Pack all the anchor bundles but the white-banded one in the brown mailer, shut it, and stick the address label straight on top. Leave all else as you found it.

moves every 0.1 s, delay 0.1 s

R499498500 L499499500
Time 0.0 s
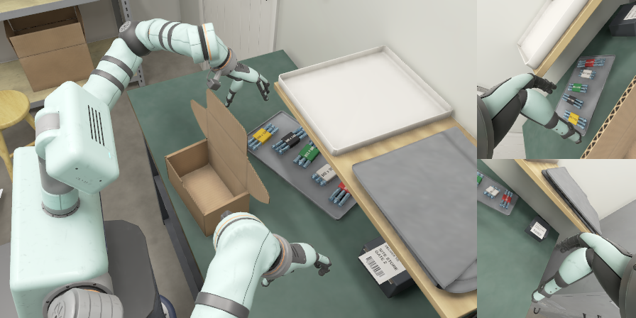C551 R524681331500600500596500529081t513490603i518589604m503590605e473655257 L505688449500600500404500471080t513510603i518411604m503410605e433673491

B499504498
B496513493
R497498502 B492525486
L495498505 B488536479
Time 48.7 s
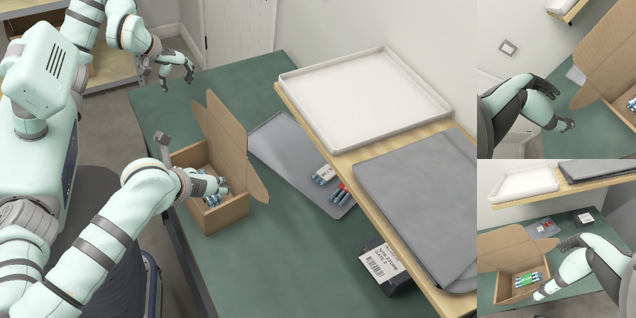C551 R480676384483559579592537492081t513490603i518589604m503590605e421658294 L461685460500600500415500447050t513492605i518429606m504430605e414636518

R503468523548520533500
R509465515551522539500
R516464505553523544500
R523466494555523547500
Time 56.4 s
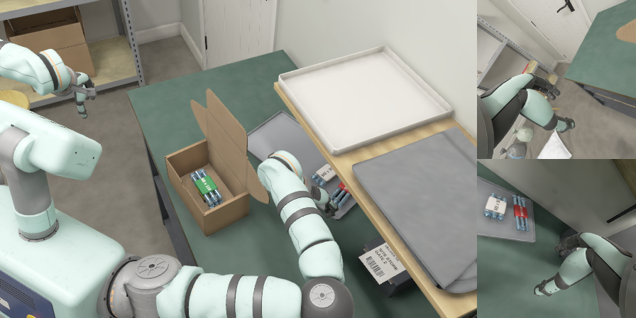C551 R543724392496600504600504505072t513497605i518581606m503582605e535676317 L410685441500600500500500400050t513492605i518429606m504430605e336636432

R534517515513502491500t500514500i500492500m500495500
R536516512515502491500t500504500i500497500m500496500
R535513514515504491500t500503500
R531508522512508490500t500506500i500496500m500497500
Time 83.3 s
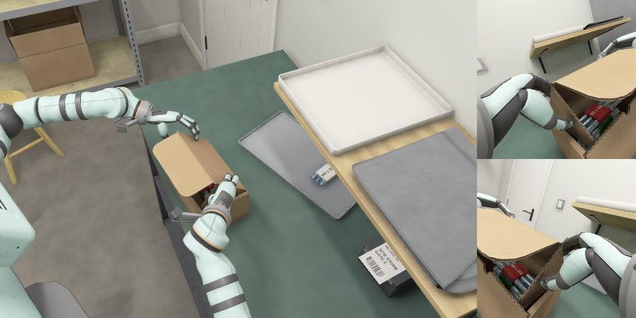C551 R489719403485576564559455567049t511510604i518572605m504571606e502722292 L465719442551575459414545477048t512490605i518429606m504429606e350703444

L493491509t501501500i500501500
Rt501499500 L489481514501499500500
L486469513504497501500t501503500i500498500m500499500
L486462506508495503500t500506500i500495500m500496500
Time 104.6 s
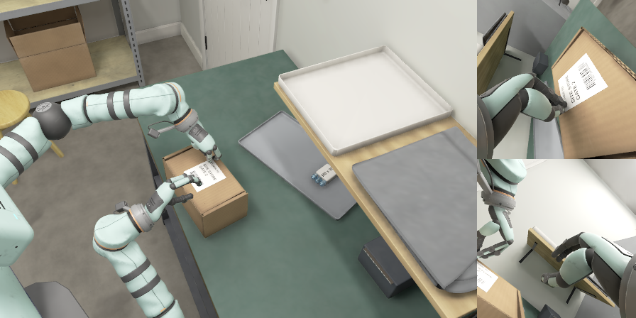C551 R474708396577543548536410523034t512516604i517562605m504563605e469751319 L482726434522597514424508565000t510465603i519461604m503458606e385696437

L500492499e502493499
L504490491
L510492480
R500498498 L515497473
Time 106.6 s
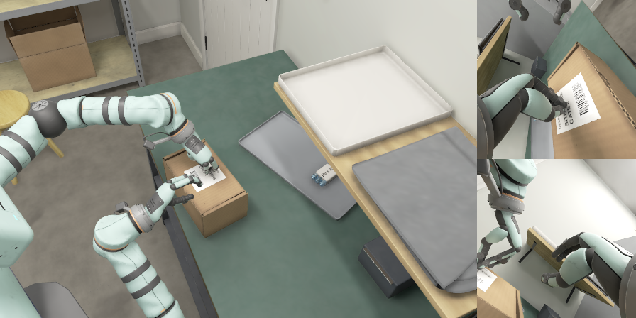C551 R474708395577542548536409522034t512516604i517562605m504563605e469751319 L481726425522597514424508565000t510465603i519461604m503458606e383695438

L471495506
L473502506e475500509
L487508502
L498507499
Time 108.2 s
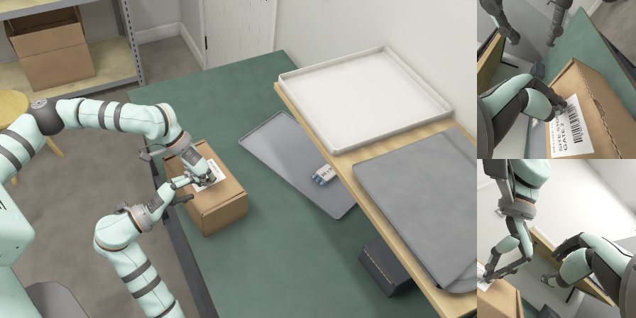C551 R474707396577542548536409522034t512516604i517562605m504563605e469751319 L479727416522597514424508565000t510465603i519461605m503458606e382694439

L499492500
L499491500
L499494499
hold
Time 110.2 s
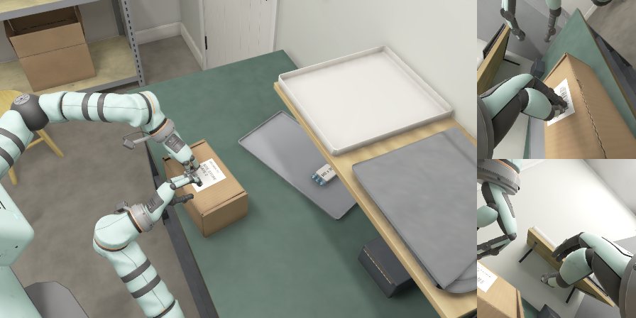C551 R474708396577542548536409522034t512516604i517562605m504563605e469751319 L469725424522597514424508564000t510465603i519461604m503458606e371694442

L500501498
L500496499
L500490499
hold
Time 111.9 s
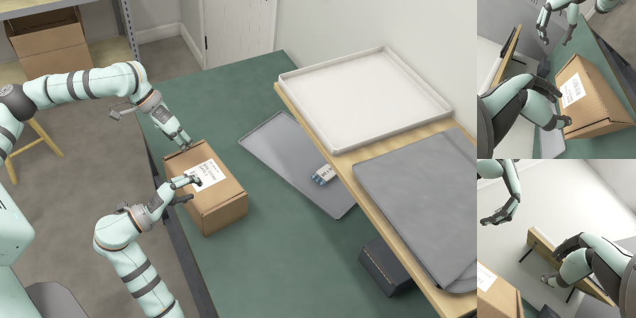C551 R474708396577542548536409522034t512516604i517562605m504563605e469751319 L461710436522597514424508564038t511487604i519436606m503436605e365686443

L497495503
Lt501500500i499500500
hold
hold
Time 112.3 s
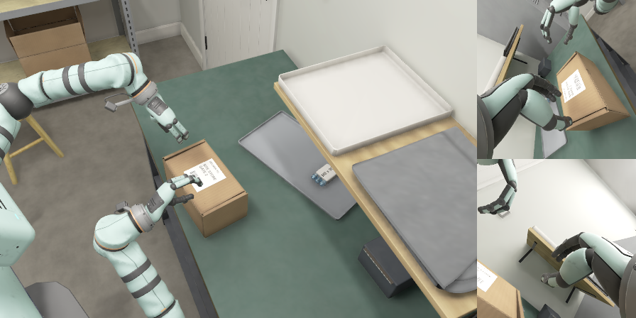C551 R474708396577542548536409522034t512516604i517562605m504563605e469751319 L459708439522597514424508564041t512488604i518434606m503434605e363685443

hold
hold
hold
hold
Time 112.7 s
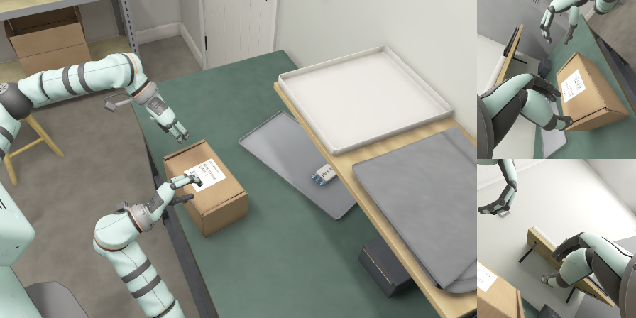C551 R474708396577542548536409522034t512516604i517562605m504563605e469751319 L459708439522597514424508564041t512487604i518434606m503434605e363685443

hold
hold
hold
hold
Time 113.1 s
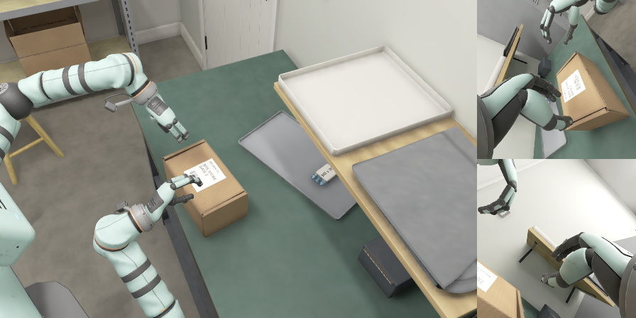C551 R474708396577542548536409522034t512516604i517562605m504563605e469751319 L459708439522597514424508564041t512487604i518434606m503434605e363685443

done
